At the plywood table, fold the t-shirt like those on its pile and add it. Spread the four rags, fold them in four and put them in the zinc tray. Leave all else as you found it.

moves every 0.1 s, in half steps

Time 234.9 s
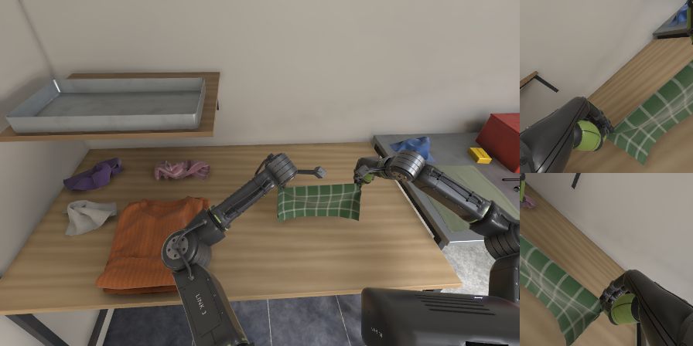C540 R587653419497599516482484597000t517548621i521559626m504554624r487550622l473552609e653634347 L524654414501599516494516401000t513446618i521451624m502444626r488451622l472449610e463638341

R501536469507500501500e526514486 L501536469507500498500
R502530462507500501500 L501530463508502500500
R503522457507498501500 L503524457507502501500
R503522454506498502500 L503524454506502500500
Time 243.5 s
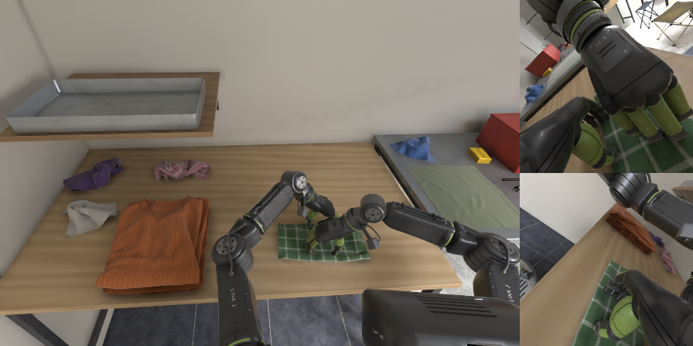C540 R556691380499600501400499503050t515515624i521579625m504581625r487577622l473579609e648650350 L558691404501600500400501502050t515485624i521421625m504419625r488423622l472421609e488654350

Rt501513499i500494500m500496500r500498500l500498500 L499504499t501485498i499508499m500505499r500502500l500502500
Rt501511498i500494499m500495499r500496500l500496500 Lt501488498i499508499m500505499r500504500l500504500
Rt500505500r500495500l500495500 Lt500495499i500505499m500504500r500506500l500505500
Rt500501500i500497500m500497500r500496500 Lt500500501i500503500l500504500
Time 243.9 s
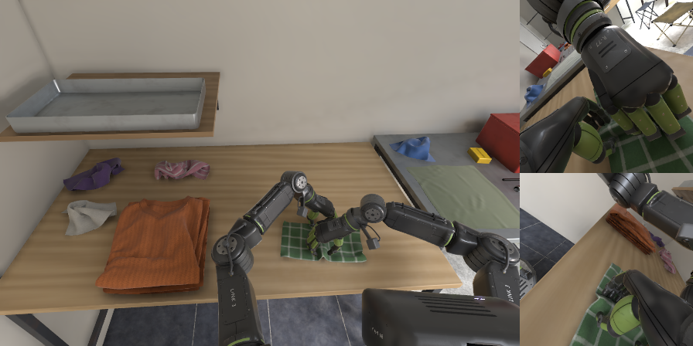C540 R556691380498600500400498503032t515527623i521572625m504576624r487573622l473574609e649651350 L558691404502600500400502502029t516470622i521428625m504425624r488427622l472425609e488655350

Rt500498501i500500501r500499500l500499500 Lt499504501i500500501r500501500l500501500
Rt500495501i500502501m500502501r500501500l500501500 Lt499506502i500499501r500498500l500499500
Rt500492502m500499501r500503500l500503500 Lt499508502i500498501m500500501r500497500l500497500
Rt500495501i500499500m500496500r500501500l500501500 Lt500505501i501500500m500503501r500499500l500500499
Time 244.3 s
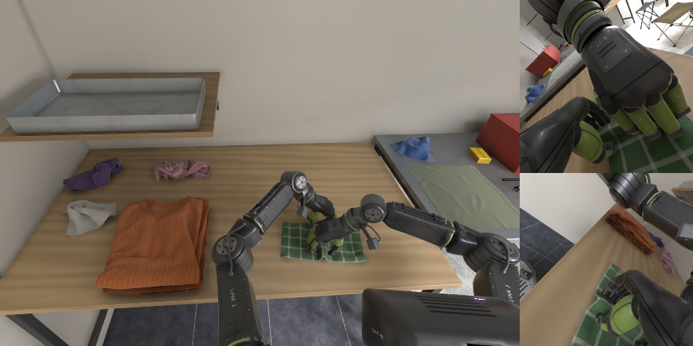C540 R556691380498600501400498503035t515524624i521573625m504574625r487573622l473575609e649651350 L558691404502600500400502502033t515475624i521428626m504426625r488427622l472425609e488655350

Rt500501500i500497500m500499500r500496500l500496500 Lt500498500i500502500m500500501r500505500l500505500
Rt501508498i500494499m500499499r500495500 Lt501493499i500505499m500501500
Rt501515497i500492498m500498499r500496500l500496500 Lt501488497i500507498m500502499
Rt502519495i499490498m500496499 Lt501485496i500509498m500504499r500502500l500502500
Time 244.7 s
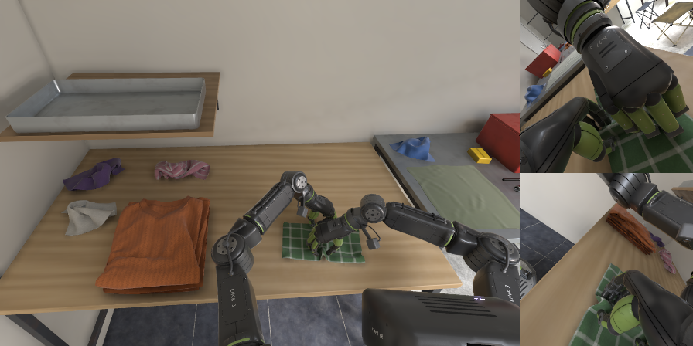C540 R556691380498600500400498503020t515534622i521567624m504571624r487568622l473570609e649651350 L558691404502600500400502502021t516467622i521434624m504428624r488432622l472430609e488655350

Rt502521493i499488497m500494499r500498500l500498500 Lt501484495i500509498m500505499r500502500l500502500
Rt502517493i500488497m500494499r500497500l500497500 Lt501485495i499509498m500505499
Rt501511496r500496500l500496500 Lt501487495i499508498m500505499r500503500l500503500
Ri500490498m500496500r500496500l500496500 Lt501489496i500509498m500505500r500503500l500503500
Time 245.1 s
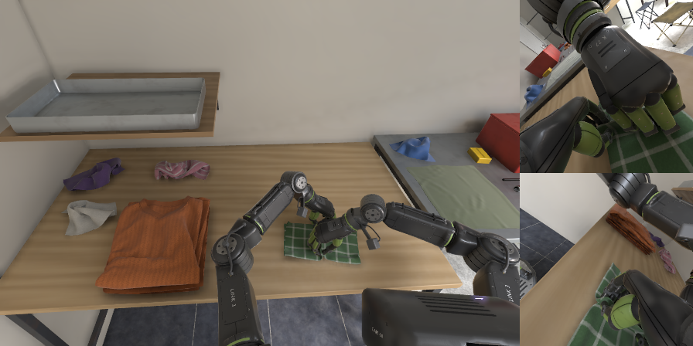C540 R556691380498600500400498503002t516546619i521561624m504565623r487565622l473567609e649651350 L558692404502600500400502502003t517455619i520439623m504435623r488435622l472433609e487655350

Rl500497500 Lr500503500l500503500
Rt501511496i499489497m500496500r500497500l500497500 Lt501488495i500511497m500505499r500503500l500503500
Ri499488496m500496499r500497500l500497500 Lr500503500l500503500
Rt502513495i499487496m500495499r500497500 Lt501486494i499512496m500505499r500503500l500503500
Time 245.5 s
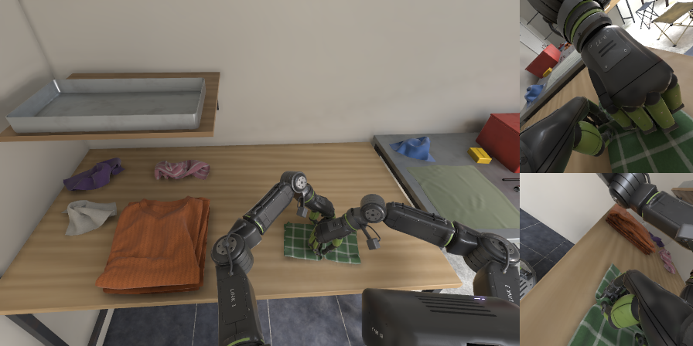C540 R556691380498600500400498503001t516546619i520561625m504563624r487561622l472563609e649651350 L558691404502600500400502502001t517455620i521440624m504437623r488439622l472437609e487655350

Rt502514493i500486495m500494498r500497500l500498500 Lt501485493i499513496m500505499
Rt502515493i500485495l500498500 Lt501484493r500502500l500502500
Lt501484492i499514495m500505498
Rm500494498 Lt501483492i499515495m500506498r500502500l500502500
Rt502516492i499484494r500498499l500499500
hold
Rm501493498 Lt502482491i499516494r500501500l500501500
Lm500506498r500501500
hold
Rt502517492i499483494r500498500l500499500
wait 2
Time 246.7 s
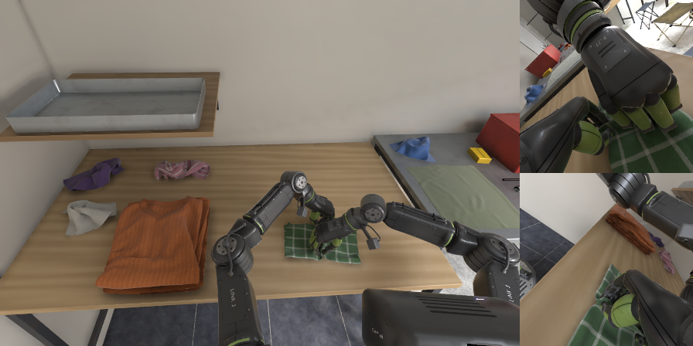C540 R556691380498600501400498503000t516547620i520561625m504562625r487558622l472559609e649651350 L558691404502600500400502502000t517454621i520440625m504440624r488444622l472441609e488655350

Rr501498500 Lt502481491r500501500
Rm500493497
Ll500501500
R501500499r500498499 L499498499i500517494m501506498
R501494499 L499492499
R500484497 L499482499
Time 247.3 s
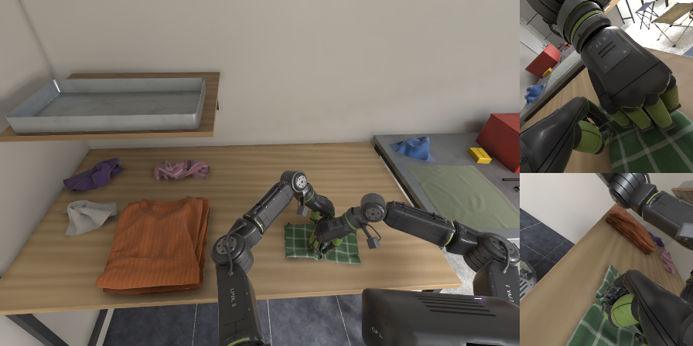C540 R556690380498600500400498503000t516546620i520561625m504562624r487557622l472559609e649650350 L558690404502600500400502502000t517454621i521440625m504440624r488444622l472442609e487654350

R500474497t503518491i500482493l500499500 L499474499t502481490i499518493m500506497r500501500l500501500
R500468497 L500468497
R499468499 L500466497m500506498
R499468499 L499468499
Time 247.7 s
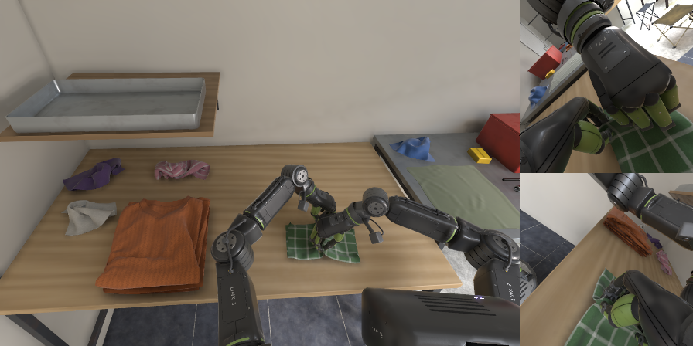C540 R556684380498600500400498503000t516547620i520561625m504561624r487557622l472558609e648648350 L558684404501600500400501502000t517454621i520440625m504441624r488445622l472443609e488651350

R499468499 L499468499
R499472499 L499472499t502480490
R500480497 L500480497
R500488497 L500488497
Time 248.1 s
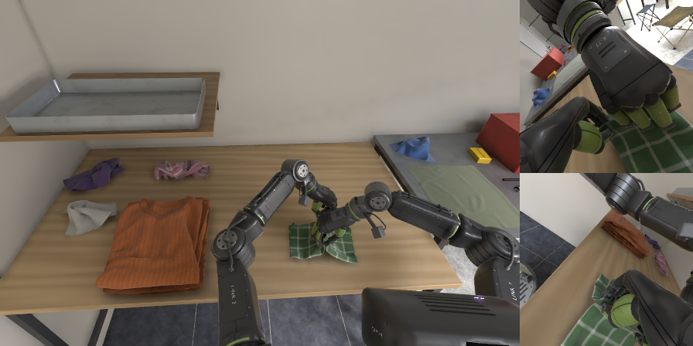C540 R556679380498600500400498503000t516547620i520561625m504561624r487557622l472558609e648646351 L558680404501600500400502502000t517454621i520440625m504441624r488445622l472443609e488649351

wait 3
L499498499
hold
R499492499 L499492499
R499482499e497484500 L499482499e501482499
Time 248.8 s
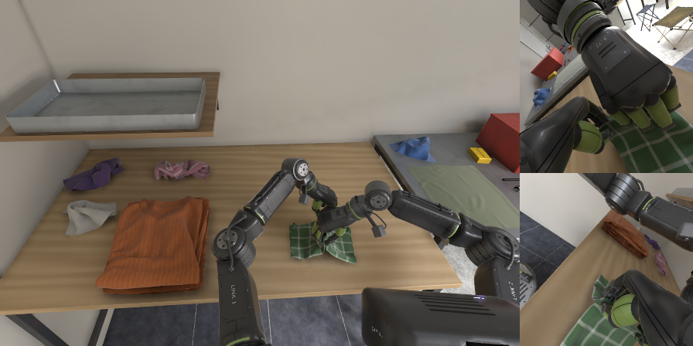C540 R556678380498600500400498503000t516547620i520561625m504561624r487557622l472558609e648645351 L558678404501600500400501502000t517454621i520439625m504441624r488445622l472443609e489648351

R500472497e499470501 L500470497e501470501
R500462497e500462500 L500462497e500460500
R500456497e499460501 L500458497e501458501
R499448499e496454502 L499448499e503452500
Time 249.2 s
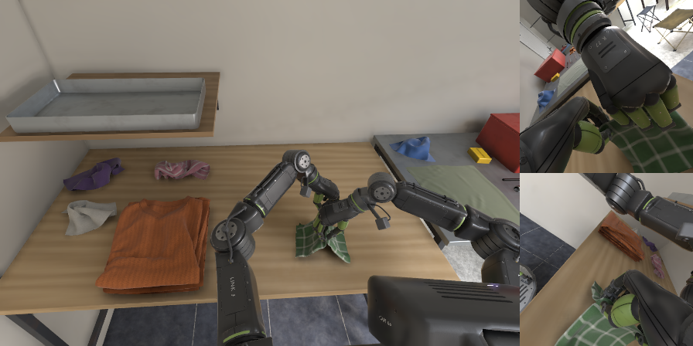C540 R556670380498600500400498503000t516547620i520561625m504561624r487557622l472558609e648638351 L558670404501600500400501502000t517454621i520439625m504441624r488445622l472443609e488640351

R499442499e496452502 L499442499e504450501
R500452497e497458500 L499452499e501458501
R500464497e499468501 L500464497e503468500
R500462497e499466501 L500462497e503464500
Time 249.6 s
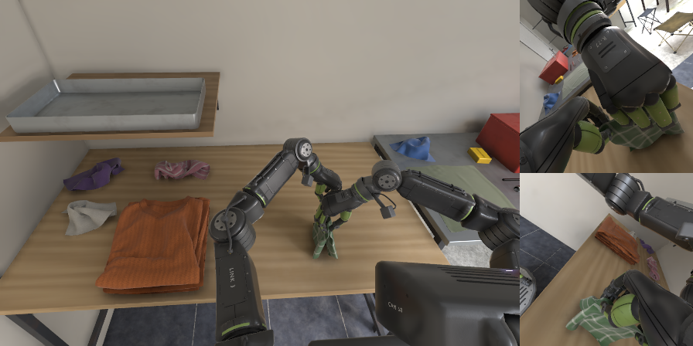C540 R556660380499600500400499503000t516547620i520561625m504561624r487557622l472558609e648628351 L558660404501600500400501502000t517454621i520439625m504441624r488445622l472443609e489631351

R497456497e499458501 L500454497e503458500
R497454497e499454501 L497454497e503456500
R500454497e499454501 L497454497e503456500
R500452497e499456501 L500454497e503454500
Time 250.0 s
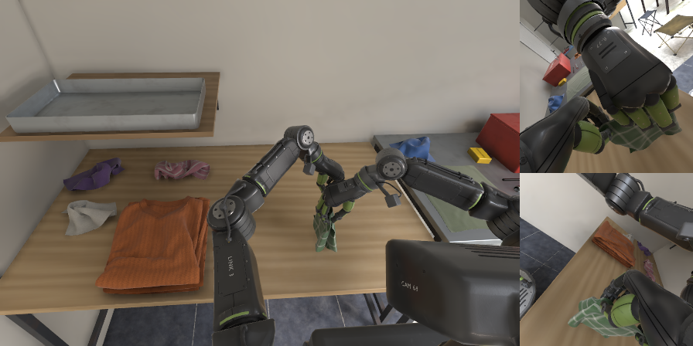C540 R556650380498600500400498503000t516547620i520561625m504561624r487557622l472558609e648619351 L558651404501600500400501502000t517454621i520439625m504441624r488445622l472443609e489621351

R500450497e499454501 L500450497e503452500
R500450497e496454502 L500450497e501452501
R500454497e499458501 L499454499e503458500
R500456497e499458501 L497456497e504458501
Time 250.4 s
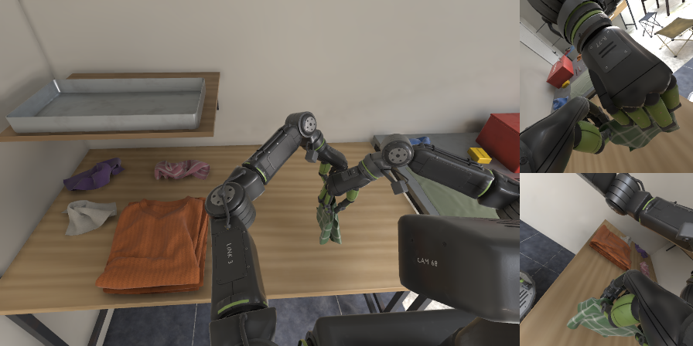C540 R556641380499600500400499503000t516547620i520561625m504561624r487557622l472558609e648609351 L558641405501600500400501502000t517454621i520439625m504441624r488445622l472443609e489611351

R499452499e496454502 L500452497e501454501
R499454499e496456502 L500454497e501456501
R498458496e497460503 L500458497e503462500
R498456496e499460501 L497456497e504460501
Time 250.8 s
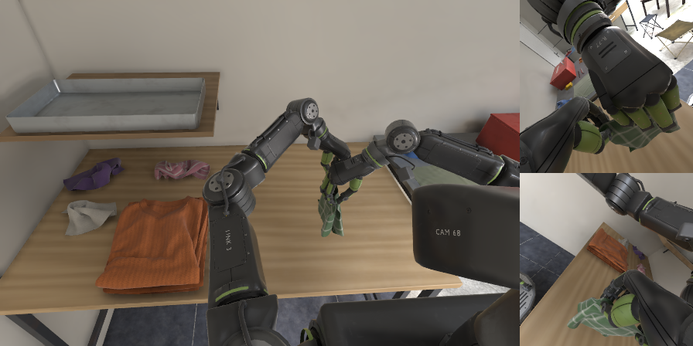C540 R556631380499600500400498503000t516547620i520561625m504561624r487557622l472558609e648599351 L558631405501600500400501502000t517454621i520439625m504441624r488445622l472443609e488602351

R500454497e499456501 L498454496e504456501
R500454497e499456501 L500454497e504456501
R500458497e499458501 L500460497e503458500
R500468497e499464501 L500468497e503464500
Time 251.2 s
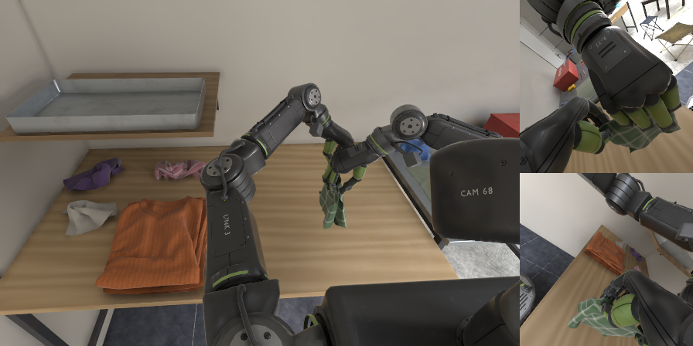C540 R556622380498600500400498503000t516547620i520561625m504561624r487557622l472558609e648590351 L558623404501600500400501502000t517454621i520439625m504441624r488445622l472443609e488593351

R498478496e499476501 L497478497e501476501
R497488497 L497486497
hold
hold
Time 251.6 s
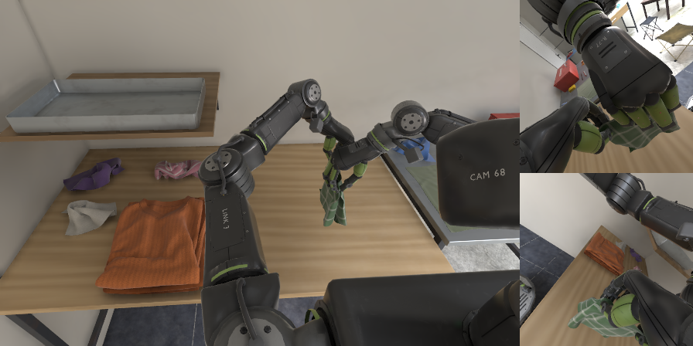C540 R556621380498600500400498503000t516547620i520561625m504561624r487557622l472558609e648587351 L558621405501600500400501502000t517454621i520439625m504441624r488445622l472443609e488590351

hold
R500496497
hold
hold
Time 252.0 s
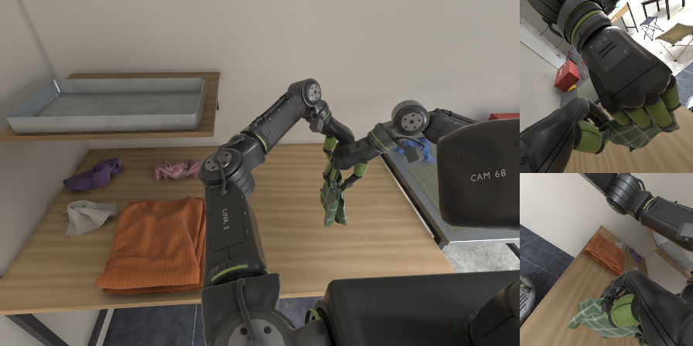C540 R556620380498600500400498503000t516547620i520561625m504561624r487557622l472558609e648587351 L558621405501600500400501502000t517454621i520439625m504441624r488445622l472443609e488590351

hold
R500482497503498500500 L497482497503498500500
R499464499507496498500 L494462498504496501500
R496442499510494498500 L489440498507494501500
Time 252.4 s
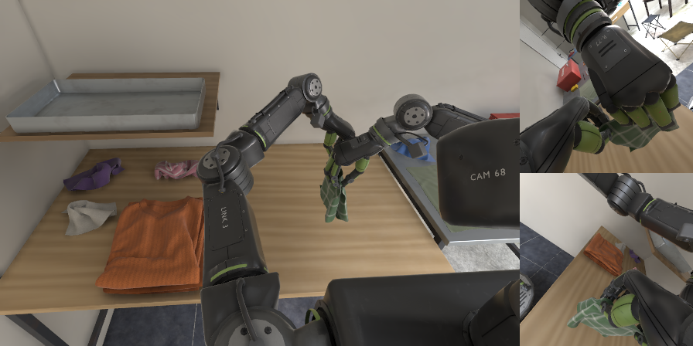C540 R556616380499600503400499500000t516547620i520561625m504561624r488557622l472558609e648585351 L557616405501600502400501500000t517454621i520439625m504441624r488445622l472443609e487588350

R493428499511492499500 L486428498510492501500
R494422500513492498500 L484422499510492501500
R494420500513494498500e485456502 L486420501509494502500e502454494
R494420500511496499500e483454501 L489420501507494501500e507450495
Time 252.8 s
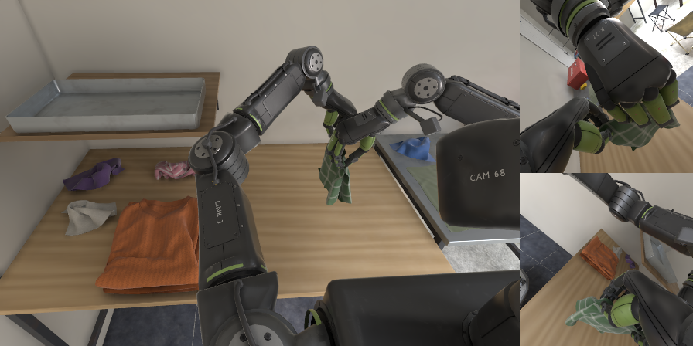C540 R555599381500599512400500495000t516547620i520561625m504561624r487557622l472558609e645577351 L554599406500600509400500495000t517454621i520439625m504441624r488445622l472443609e485579349

R496422502513496501500e484458499 L490420502508496500500e510452495
R495422503513498501500 L490420502510498501500e514454494
R493422502511500499500 L490422502510500501500e518454495
R493420502511500499500 L492420500509500502500
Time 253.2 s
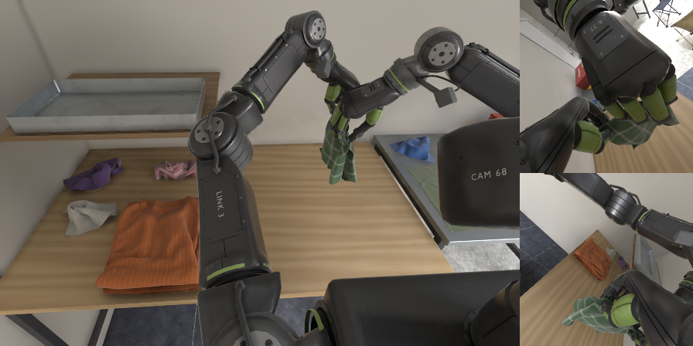C540 R554583382499598521400501494000t516547620i520561625m504561624r488557622l472558609e641568350 L552583407499599515400500494000t517454621i520439625m504441624r488445622l472443609e487569348

R493420502513500501500 L492420500510500501500
R493422502511500502500 L492422500508500500500
R492420503510500501500 L490420502508500500500
R490422505511500499500 L493420502509500502500
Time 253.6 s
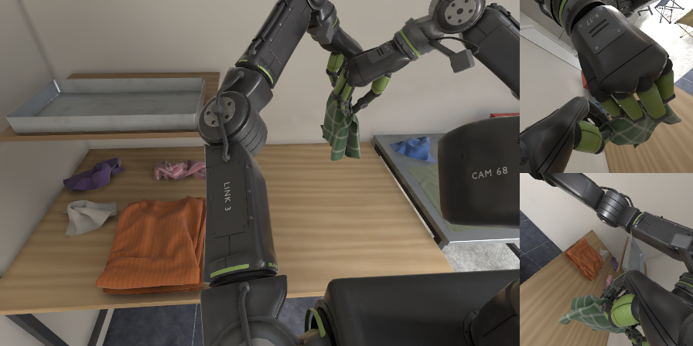C540 R552566384499596528400500494000t516547620i520561625m504561624r488556622l472558609e636559349 L550566408499598521400501494000t517454621i520439625m504441624r488445622l472443609e493559346

R490424502511500499500e470456489 L493424502509500502500
R492438500510500501500e475464489 L494438500507500501500
R494454500e481476491 L496454499506500500500
R497476500m500493497 L497478497
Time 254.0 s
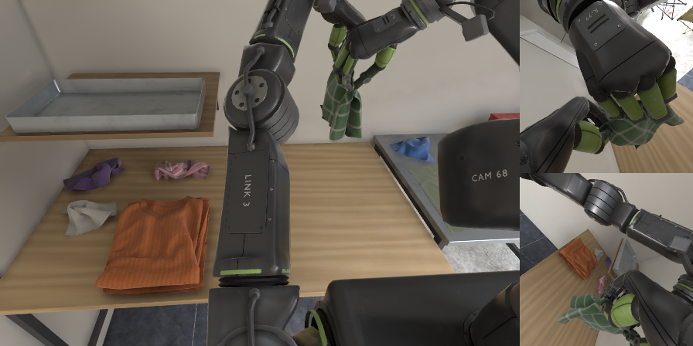C540 R551554384498594534400500494000t516547620i520561625m504561624r488556622l472558609e631551347 L550554409499597526400501494000t517454621i520439625m504441624r488445622l472443609e504549341

L498492496
R499498499
hold
hold
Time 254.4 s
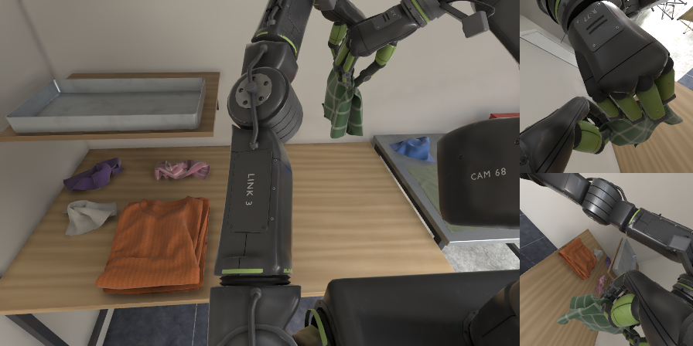C540 R551554385498594533400500494000t516547620i520561625m504561624r488556621l472558609e631551347 L550554409499597526400500494000t517454621i520439625m504441624r488445622l472443609e505548341

hold
R500496494 L500500494
R501496493
R500498494
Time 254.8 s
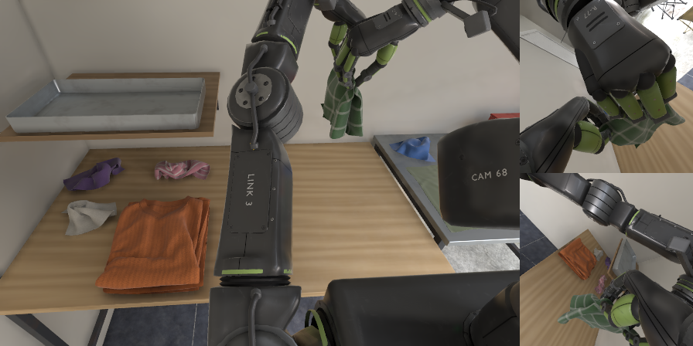C540 R551554384498594534400500494000t516547620i520561625m504561624r488556621l472558609e631551347 L550554409499597526400500494000t517454621i520439625m504441624r488445622l472443609e505548341

R498498496
hold
hold
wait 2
B501501500
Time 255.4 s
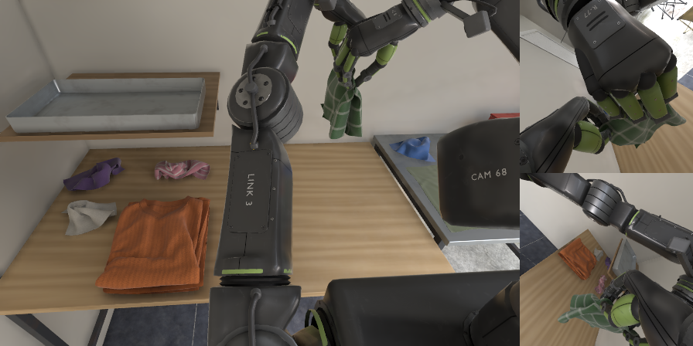C540 R551554384498594533400500494000t516547620i520561625m504561624r488556621l472558609e631551347 L550554409499597526400500494000t517454621i520439625m504441624r488445622l472443609e505548341

B503506500
B507513500
B512522500
R487500499501500499500 B516530500
